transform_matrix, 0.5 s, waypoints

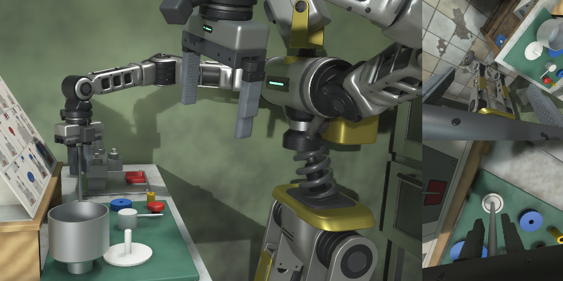R 557 -202 126, 0 0 -100, -79 -61 0, 27. L 380 375 351, 0 -25 -97, 34 -91 24, 110. Base. Camera 544 894 416, -29 -94 -19, -96 29 4
right matrix: 0.610 -0.793 0.001 0.557 -0.793 -0.610 0.002 -0.202 -0.001 -0.002 -1.000 0.126; gripper: 0.027
left matrix: 0.940 0.343 -0.004 0.380 0.330 -0.909 -0.255 0.375 -0.090 0.238 -0.967 0.351; gripper: 0.110
base: 0.000 0.000 0.000

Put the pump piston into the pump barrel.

right matrix: 0.609 -0.793 0.002 0.557 -0.793 -0.609 0.002 -0.202 0.000 -0.002 -1.000 0.137; gripper: 0.000
left matrix: 0.940 0.342 -0.004 0.380 0.330 -0.909 -0.254 0.375 -0.090 0.238 -0.967 0.351
